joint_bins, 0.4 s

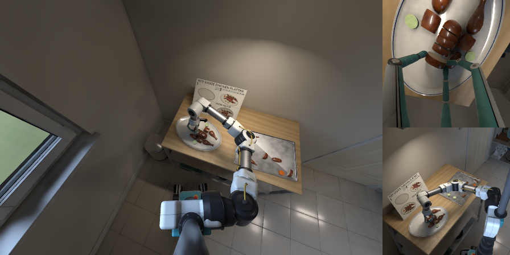R joints 72 26 -68 81 -110 100 87, 570 -49 66, 0 0 -100, -81 59 0, 40, tips 0 -62 201, 8 3 200, -8 3 200. Torso joints 379. Base. Camera 64 -9 1036, 49 -2 -87, -4 -100 0

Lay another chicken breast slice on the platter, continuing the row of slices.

120 127 124 124 122 119 126 36 128 128 128 128 128 128 128 128 128 128 128 128 128
